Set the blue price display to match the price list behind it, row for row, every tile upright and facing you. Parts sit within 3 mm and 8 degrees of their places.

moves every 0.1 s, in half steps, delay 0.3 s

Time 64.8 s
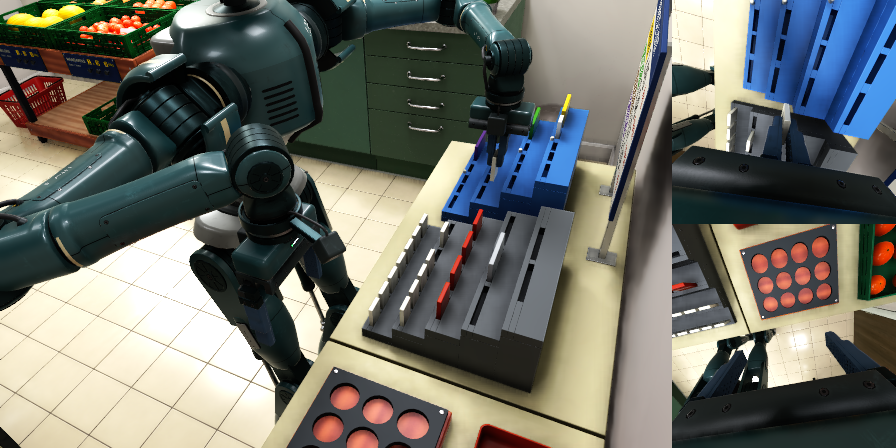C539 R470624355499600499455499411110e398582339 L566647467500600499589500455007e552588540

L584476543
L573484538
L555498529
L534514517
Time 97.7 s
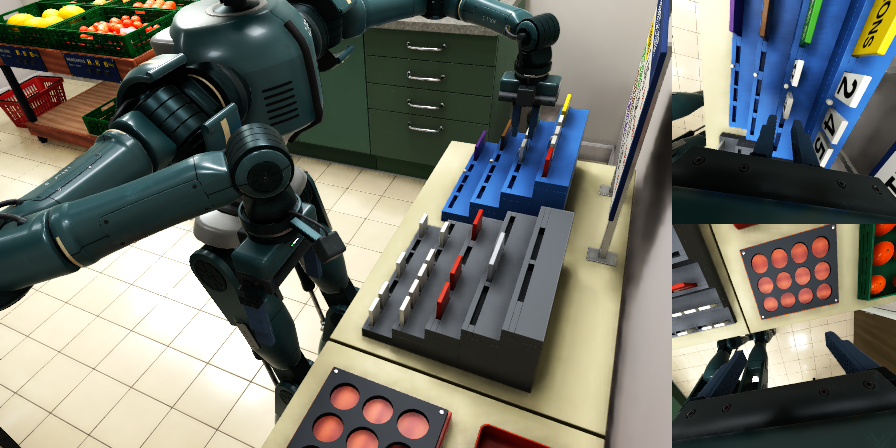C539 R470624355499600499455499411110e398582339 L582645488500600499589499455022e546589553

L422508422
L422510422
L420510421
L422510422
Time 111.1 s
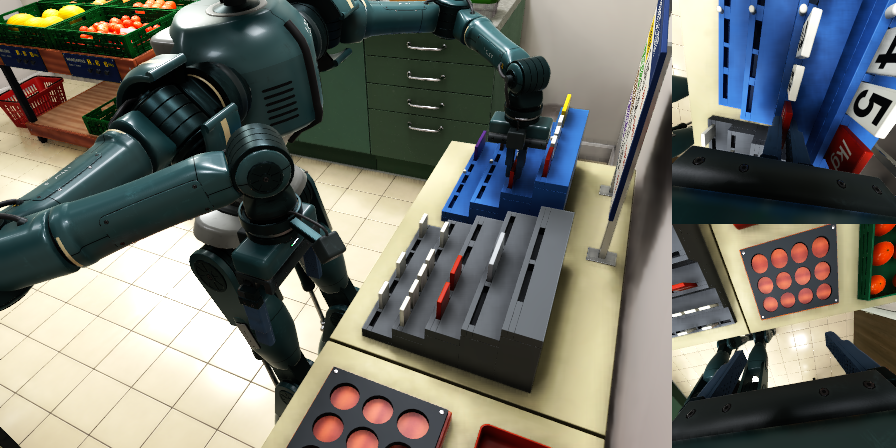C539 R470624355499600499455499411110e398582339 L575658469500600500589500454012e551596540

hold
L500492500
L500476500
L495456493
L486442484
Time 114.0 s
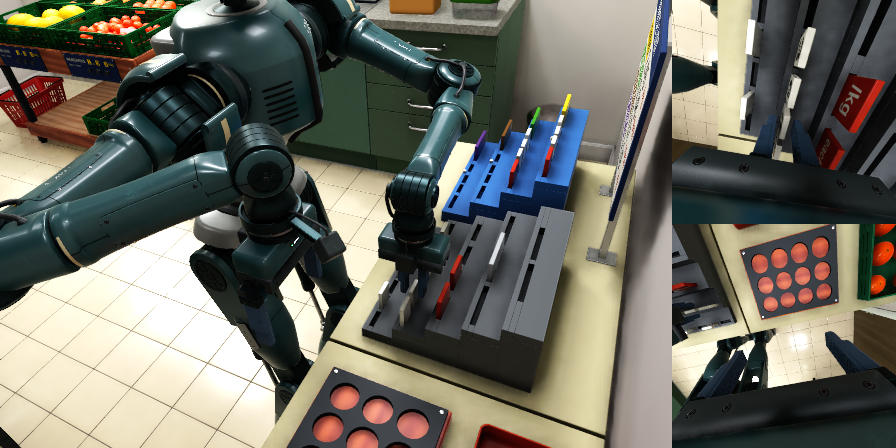C539 R470624355499600499455499411110e398582339 L516673404501600500589500454022e542609473

hold
L500500500500500500478
hold
hold
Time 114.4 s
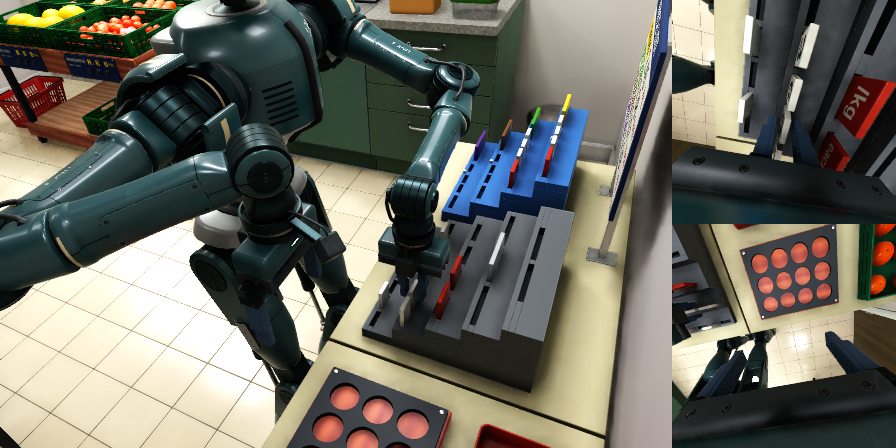C539 R470624355499600499455499411110e398582339 L516674404501600500589500454022e542609473

hold
hold
hold
L500490500
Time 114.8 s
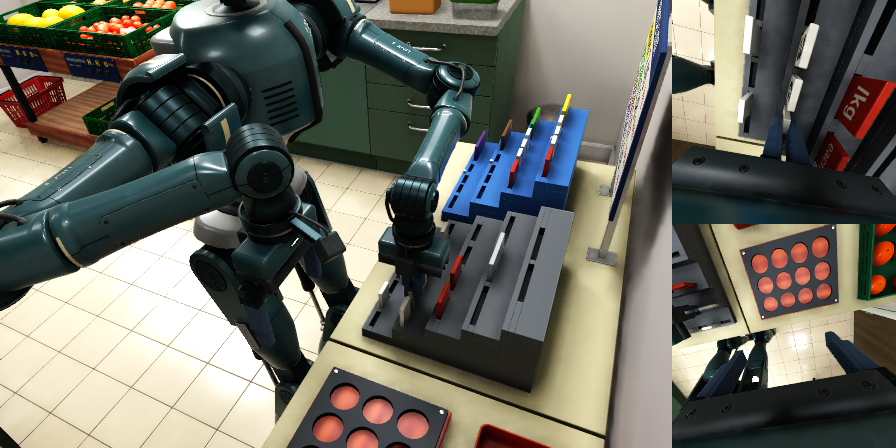C539 R470624355499600499455499411110e398582339 L516674404501600500589500454007e542609473

L500474500
L502450501
L503428504
L506412510
L511402519
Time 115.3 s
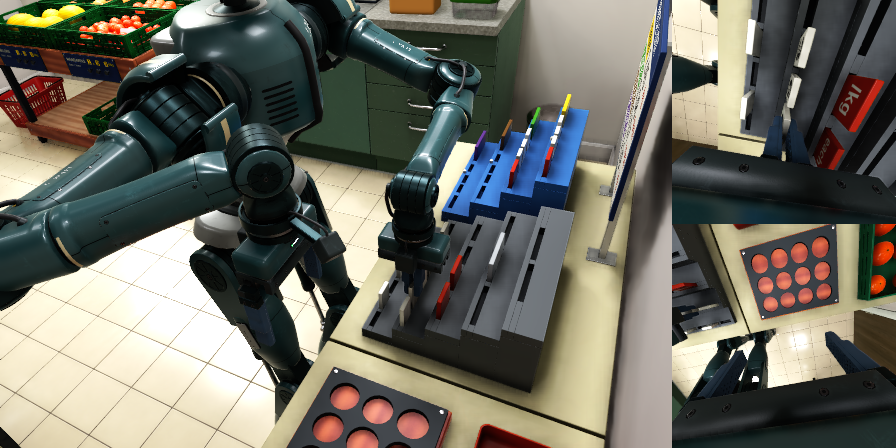C539 R470624355499600499455499411110e398582339 L516670404501600500589499454007e542608473

L520402532
L528408547
L537424560
L545442573
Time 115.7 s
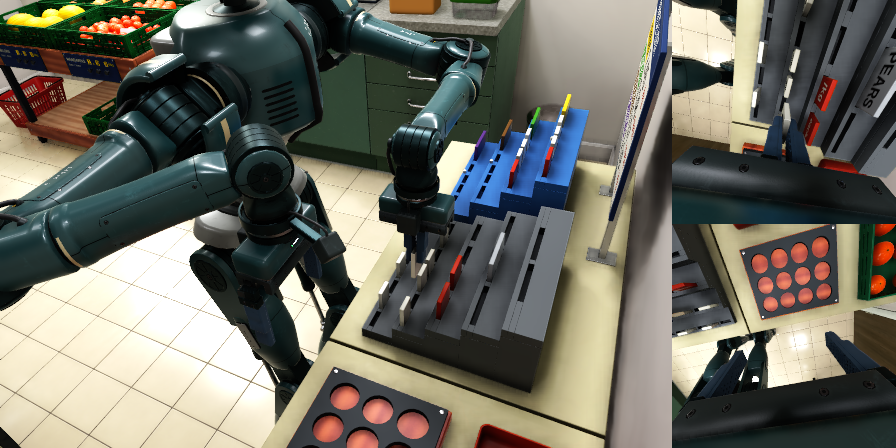C539 R470624355499600499455499411110e398582339 L517651407501600500589499454007e546599475

L551462583
L556478591
L556494591
L556506591
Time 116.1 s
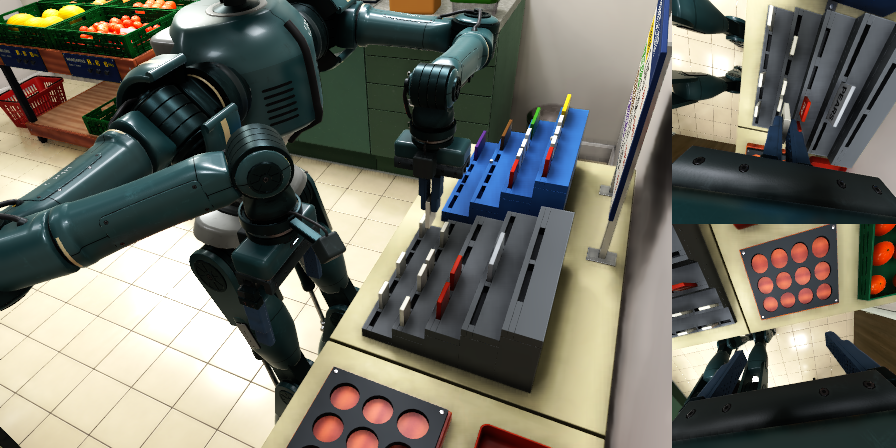C539 R470624355500600499455499411110e398582339 L526635421501600499589499454007e553591487

L556514591
L556520591500500500500
L556526591
L554530591
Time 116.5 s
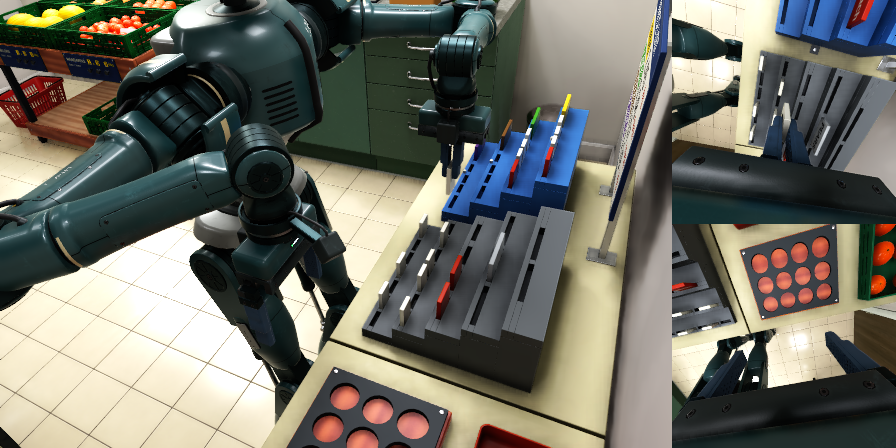C539 R470624355500600499455499411110e398582339 L538634441500600500589500454007e557590510

L553532588
L555532589
L553532588
L554532591
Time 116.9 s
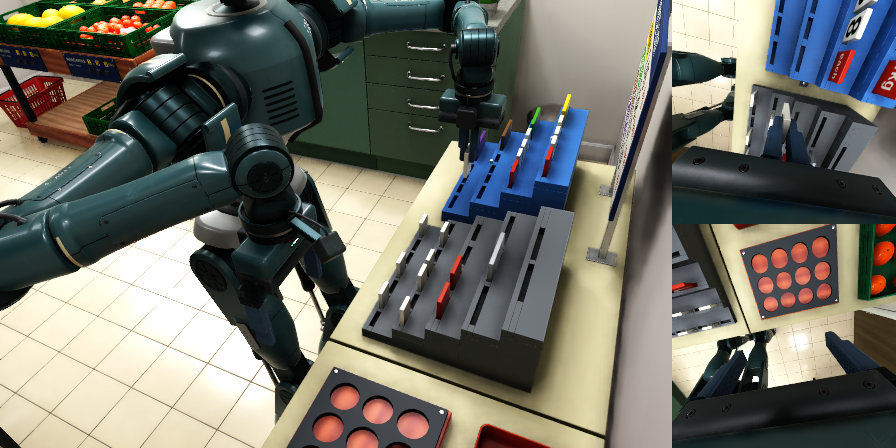C539 R470624355500600499455499411110e398582339 L550640461500600499589500454007e554592533

L553532588
L555532589
L555534589
L551532587
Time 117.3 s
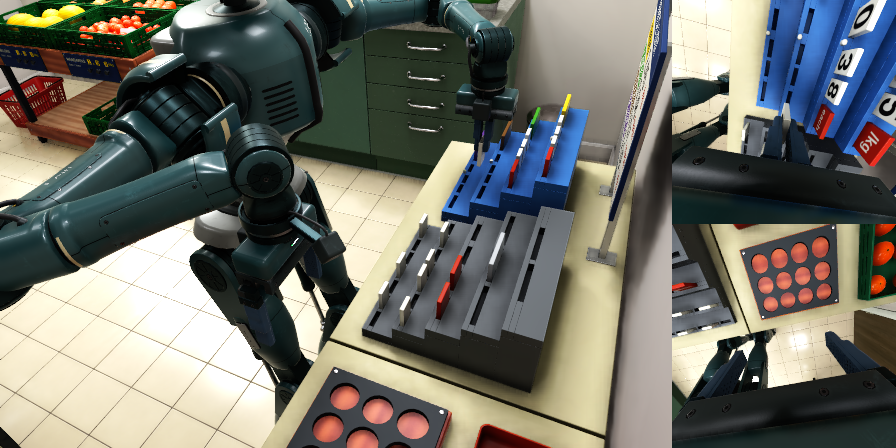C539 R470624355500600499455499411110e398582339 L561647481500600499589500454007e546593552

L548532579
L539532566
L528534547
L516532528
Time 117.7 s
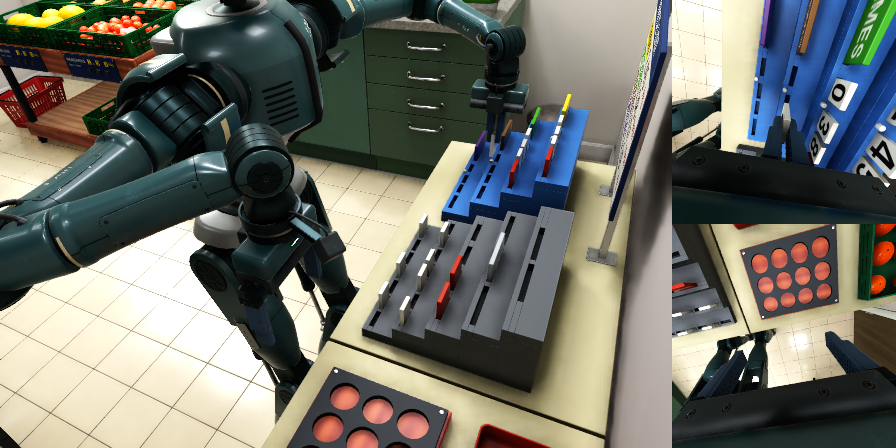C539 R470624355500600499455499411110e398582339 L572654500500600499589500454007e537592564

L507524512
hold
L500502500498500499500
hold
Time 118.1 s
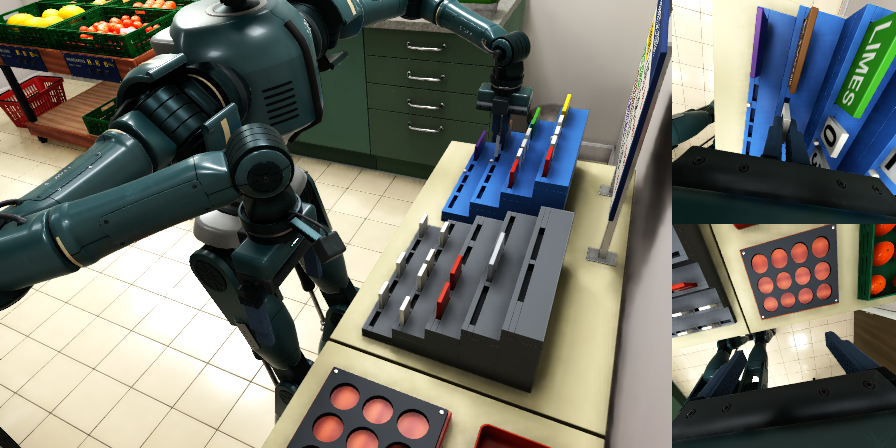C539 R470624355499600499455499411110e398582339 L578661509500600500589500454007e534592568

hold
L499510497
L498522499
L500530500
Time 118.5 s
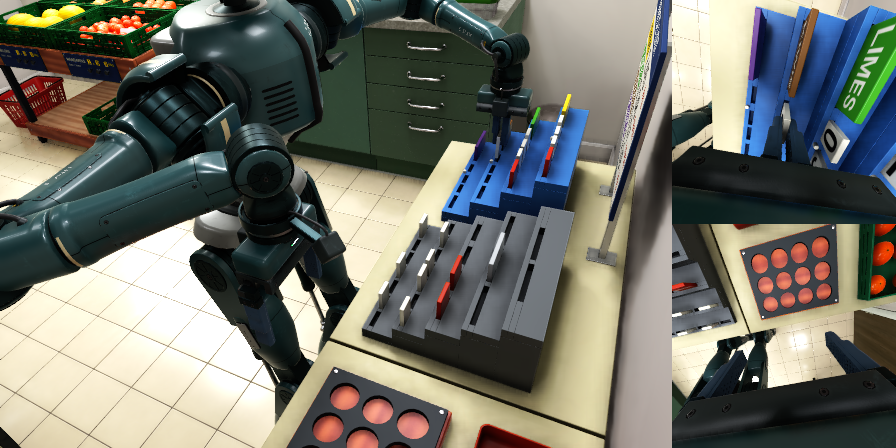C539 R470624355499600499455499411110e398582339 L578662510500600499589499454007e533592568

L500528500e504502495
L498518499e504498495
L500506500
hold
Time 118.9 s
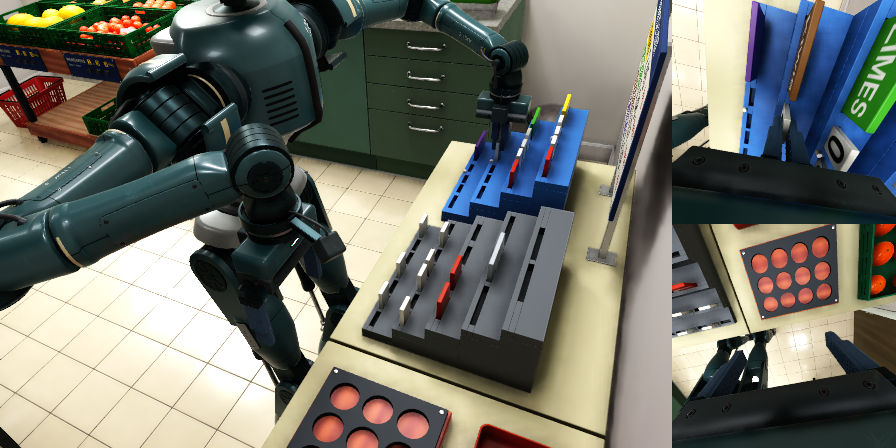C539 R470624355499600499455499411110e398582339 L578667510500600499589499454007e534594568

hold
L500500500500500500515
hold
hold
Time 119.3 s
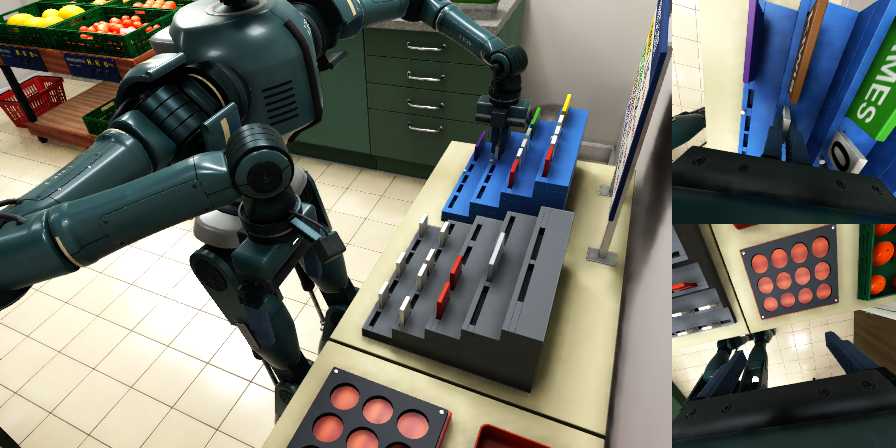C539 R470624355499600499455499411110e398582339 L578668509500600499589499454007e534593567

hold
L500496500
L500482500
L499464497
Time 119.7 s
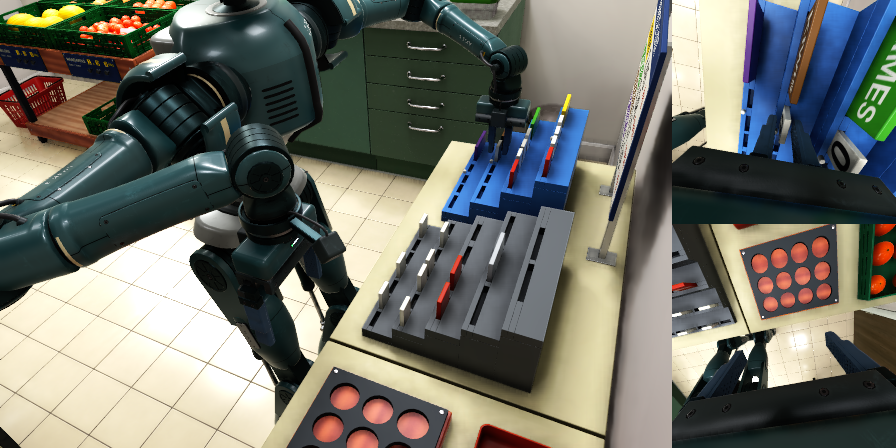C539 R470624355499600499455499411110e398582339 L578668509500600499589499454022e534593567

L492444485
L481432466
L466446441
L453466419
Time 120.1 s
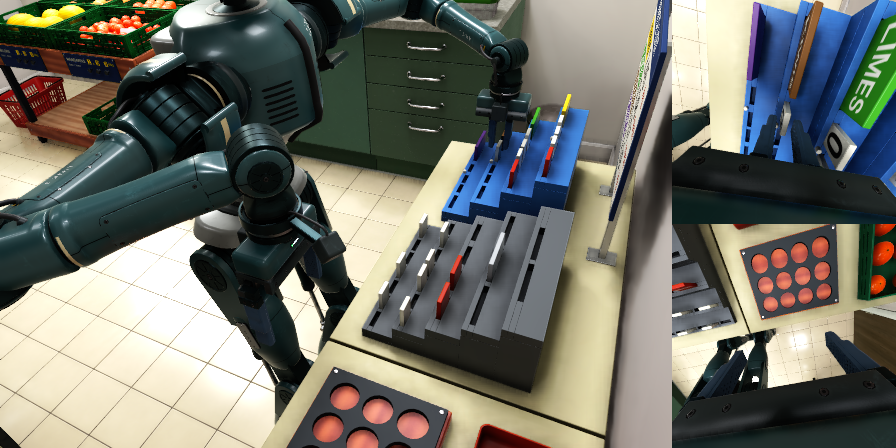C539 R470624355499600499455499411110e398582339 L577663509500600499589499455022e534592568

L446484409
L445494407
L444498404e545512435
L443500406
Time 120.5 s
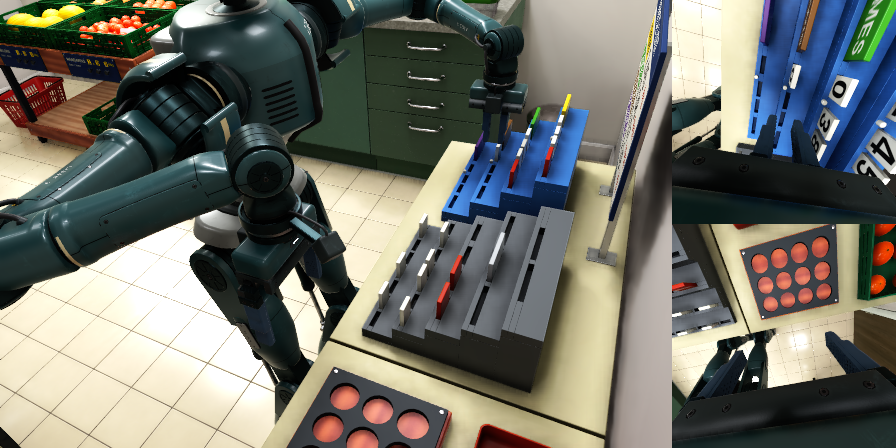C539 R470624355499600499455499411110e398582339 L569653495501600499589499454022e537592564

L443502406
L443502406
L443500406501500503500
L443500406
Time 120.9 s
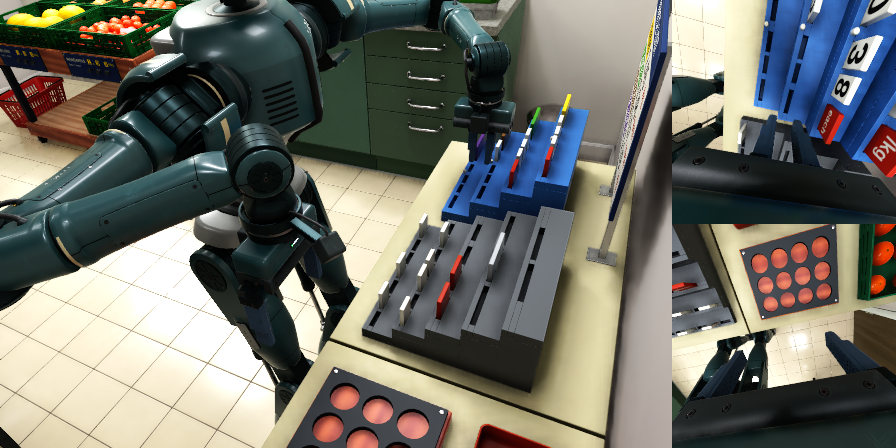C539 R470624355499600499455499411110e398582339 L557652474501600499589499455022e547595551

L443502406
L443502406
L443500406e507504394
L445500407
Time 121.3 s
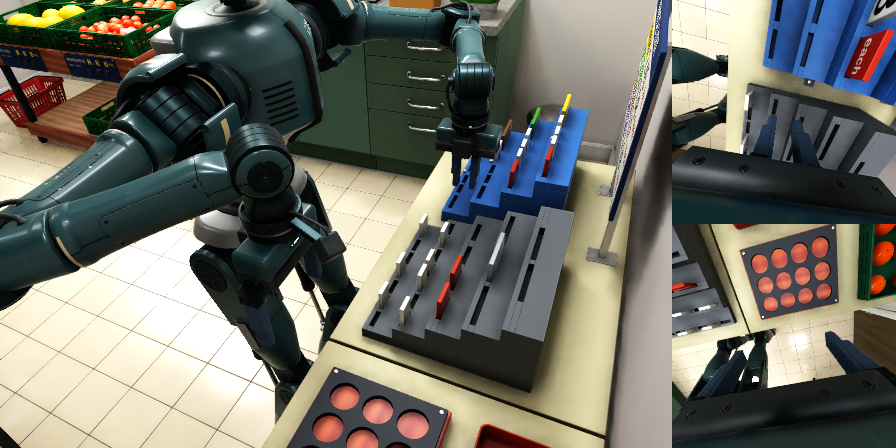C539 R470624355499600499455499411110e398582339 L545653453500600500589500455022e554599530

L443500406
L443500406
L445500407
L445504407500500500500
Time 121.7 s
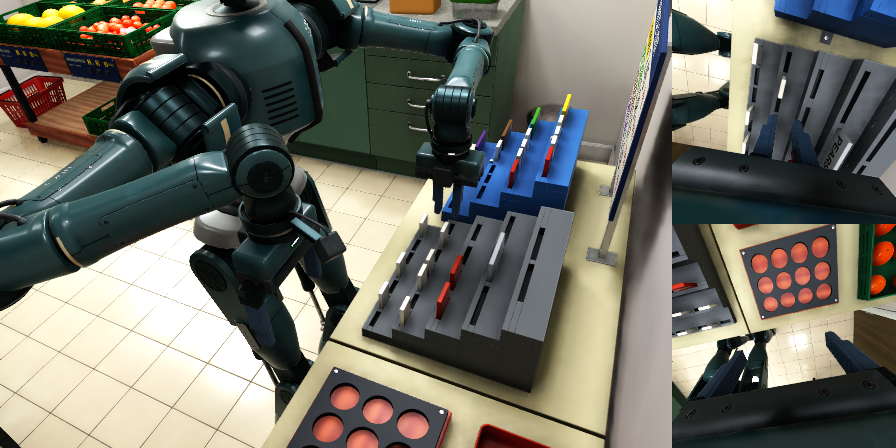C539 R470624355499600499455499411110e398582339 L533653433500600500589500455022e555601507

L444510409
L445520411
L451540418
L460556432
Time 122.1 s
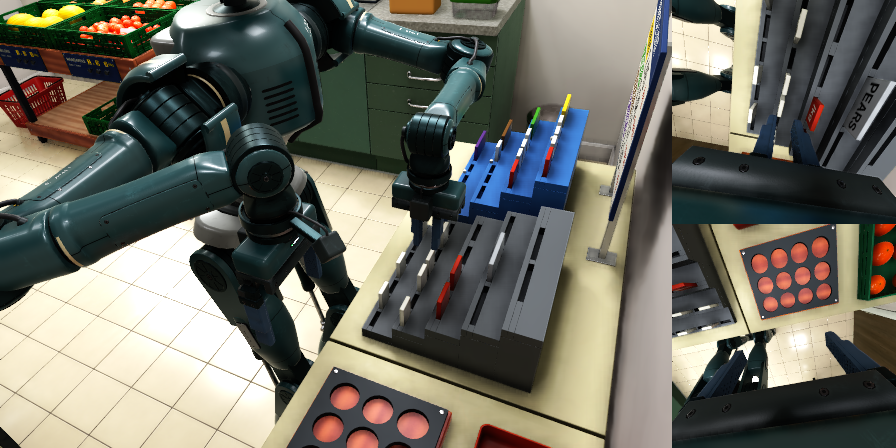C539 R470624355499600499455499411110e398582339 L521654412500600501589500455022e550602484

L476566457
L491570482
L498558495
L501540498
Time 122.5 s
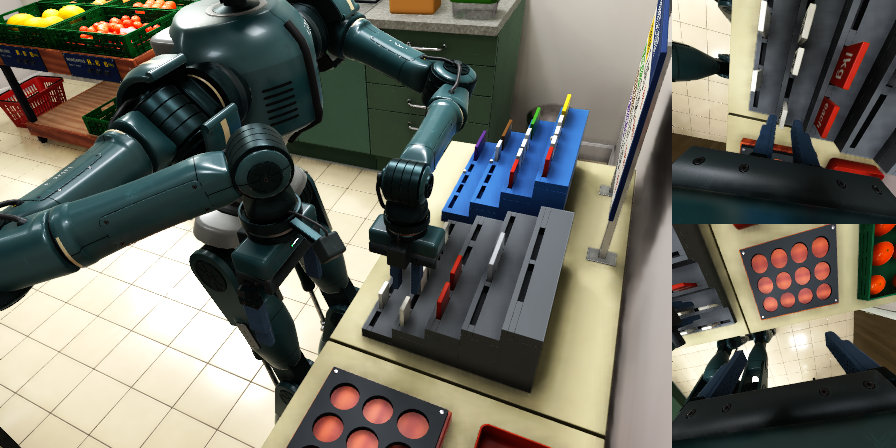C539 R470624355499600499455499411110e398582339 L511663395500600501589500455022e538605466

L502520501
hold
hold
L500500500
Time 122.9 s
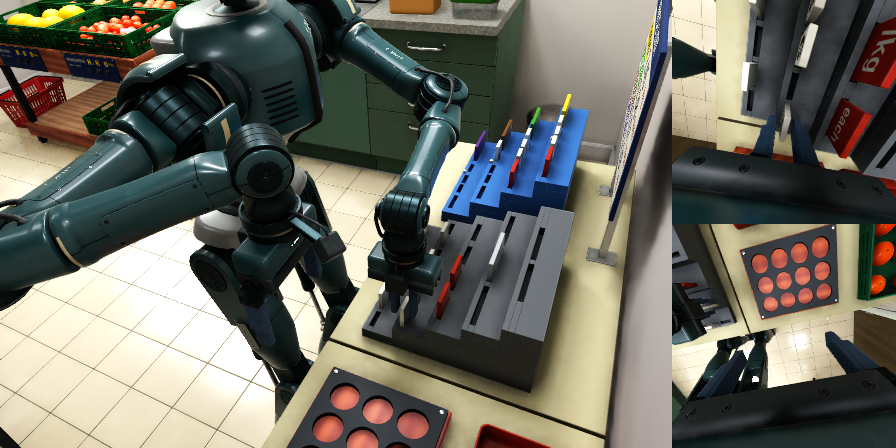C539 R470624355499600499455499411110e398582339 L511674394500600500589500455022e534610464

L500500500500500500478
hold
hold
hold
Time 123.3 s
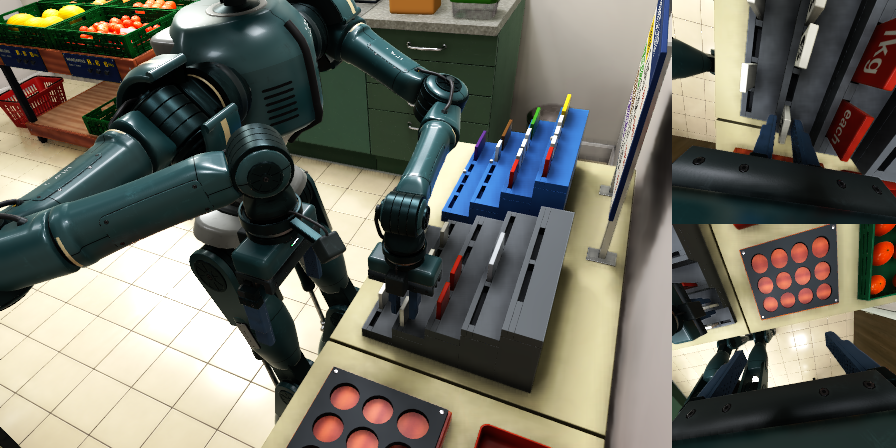C539 R470624355499600499455499411110e398582339 L511674394500600500589500454021e534611464

L500498500
L500484500
L500464500
L504442506
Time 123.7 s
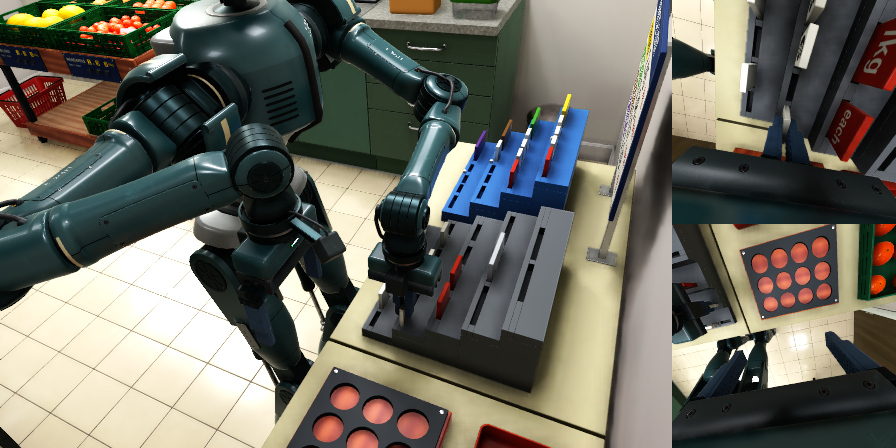C539 R470624355499600499455499411110e398582339 L511674394500600500589500454007e534611464

L509426513
L520420532
L531424551e543470545
L542440569e547482563
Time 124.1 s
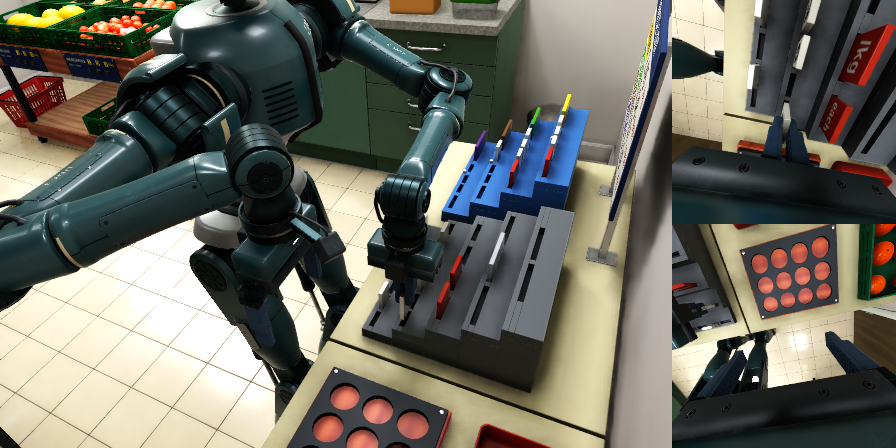C539 R470624355499600499455499411110e398582339 L511665395500600500589500455007e536607465

L547462581
L553480588
L556492591
L556502591
